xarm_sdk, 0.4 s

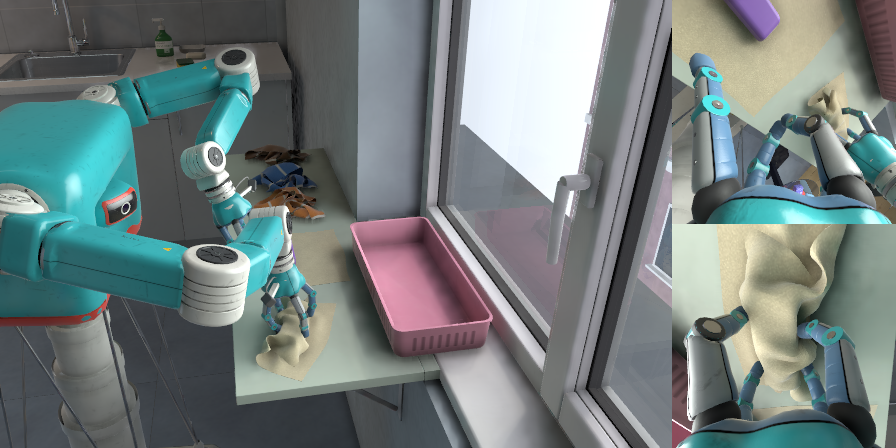R 450 -97 27, 13 -4 -99, -48 87 -10, 73, tips 0 -53 123, 27 0 124, 0 33 124, -42 0 124. L 370 70 103, 39 -12 -91, 91 17 37, 0, tips 0 5 122, 87 0 116, 0 -6 123, -86 0 116. Base. Camera 465 -1093 768, 7 88 -47, 100 -8 -1
right.set_servo_cartesian([450.2, -96.9, 27.2, -174.2, 5.5, -150.4])
right.set_gripper_position(491)
right.move_thumb(0.0, -52.9, 123.2)
right.move_index(27.4, 0.0, 124.2)
right.move_middle(0.0, 33.5, 123.9)
right.move_ring(-42.5, 0.0, 123.5)
left.set_servo_cartesian([369.9, 70.1, 103.3, 157.9, 10.0, 96.7])
left.set_gripper_position(0)
left.move_thumb(0.0, 4.9, 122.3)
left.move_index(86.6, 0.0, 116.3)
left.move_middle(0.0, -5.5, 122.7)
left.move_ring(-86.0, 0.0, 116.2)
base.move(0.0, 0.0, 0.0)

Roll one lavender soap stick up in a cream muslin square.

right.set_servo_cartesian([450.5, -96.8, 26.9, -174.2, 5.6, -150.4])
right.set_gripper_position(373)
right.move_thumb(0.0, -51.6, 123.3)
right.move_index(24.8, 0.0, 123.1)
right.move_middle(0.0, 25.4, 123.1)
right.move_ring(-42.9, 0.0, 122.6)
left.set_servo_cartesian([370.0, 70.1, 103.2, 157.9, 10.0, 96.7])
left.move_thumb(0.0, 2.5, 121.1)
left.move_index(90.5, 0.0, 113.0)
left.move_middle(0.0, -1.7, 120.9)
left.move_ring(-85.7, 0.0, 115.9)
base.move(-0.1, 0.0, 0.0)
